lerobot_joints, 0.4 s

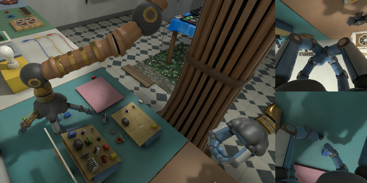R joints -28 40 65 52 -38 -75 89, 729 -247 24, -1 -1 -100, -31 -95 1, 25, tips 0 -22 163, 146 0 158, 0 23 163, -145 0 158. L joints -33 -51 23 122 31 -24 -61, 395 271 135, 73 -26 -63, -18 82 -54, 0, tips 0 -5 133, 8 5 150, -3 -7 151, -7 7 150. Torso joints 614. Base. Camera 753 262 652, -49 -51 -70, -76 64 6
{"right_j1.pos": -28.1, "right_j2.pos": 40.0, "right_j3.pos": 64.6, "right_j4.pos": 51.7, "right_j5.pos": -38.0, "right_j6.pos": -75.4, "right_j7.pos": 89.1, "right_grip.pos": 13, "right_thumb_x.pos": 0.0, "right_thumb_y.pos": -21.9, "right_thumb_z.pos": 162.6, "right_index_x.pos": 145.7, "right_index_y.pos": 0.0, "right_index_z.pos": 157.8, "right_middle_x.pos": 0.3, "right_middle_y.pos": 22.5, "right_middle_z.pos": 163.0, "right_ring_x.pos": -145.4, "right_ring_y.pos": 0.1, "right_ring_z.pos": 157.6, "left_j1.pos": -33.0, "left_j2.pos": -50.6, "left_j3.pos": 22.5, "left_j4.pos": 121.8, "left_j5.pos": 30.7, "left_j6.pos": -24.4, "left_j7.pos": -60.8, "left_grip.pos": 0, "left_thumb_x.pos": 0.0, "left_thumb_y.pos": -4.6, "left_thumb_z.pos": 132.9, "left_index_x.pos": 8.1, "left_index_y.pos": 5.3, "left_index_z.pos": 149.9, "left_middle_x.pos": -2.7, "left_middle_y.pos": -6.6, "left_middle_z.pos": 150.9, "left_ring_x.pos": -7.5, "left_ring_y.pos": 7.1, "left_ring_z.pos": 150.3, "t1.pos": 613.6, "forward.pos": 0.0, "left.pos": 0.0, "turn_left.pos": 0.0}

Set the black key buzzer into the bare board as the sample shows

{"right_j1.pos": -26.0, "right_j2.pos": 40.0, "right_j3.pos": 63.9, "right_j4.pos": 47.2, "right_j5.pos": -38.4, "right_j6.pos": -72.0, "right_j7.pos": 90.3, "right_grip.pos": 13, "right_thumb_x.pos": 0.0, "right_thumb_y.pos": -21.9, "right_thumb_z.pos": 162.6, "right_index_x.pos": 145.7, "right_index_y.pos": -0.1, "right_index_z.pos": 157.8, "right_middle_x.pos": 0.3, "right_middle_y.pos": 22.5, "right_middle_z.pos": 162.2, "right_ring_x.pos": -145.4, "right_ring_y.pos": 0.1, "right_ring_z.pos": 157.6, "left_j1.pos": -33.1, "left_j2.pos": -50.6, "left_j3.pos": 22.6, "left_j4.pos": 121.8, "left_j5.pos": 30.7, "left_j6.pos": -24.4, "left_j7.pos": -60.8, "left_grip.pos": 0, "left_thumb_x.pos": 0.0, "left_thumb_y.pos": 8.7, "left_thumb_z.pos": 162.9, "left_index_x.pos": 8.1, "left_index_y.pos": -1.6, "left_index_z.pos": 28.4, "left_middle_x.pos": 0.8, "left_middle_y.pos": -9.7, "left_middle_z.pos": 26.6, "left_ring_x.pos": -10.9, "left_ring_y.pos": -1.6, "left_ring_z.pos": 24.9, "t1.pos": 613.6, "forward.pos": 0.0, "left.pos": 0.0, "turn_left.pos": 0.0}
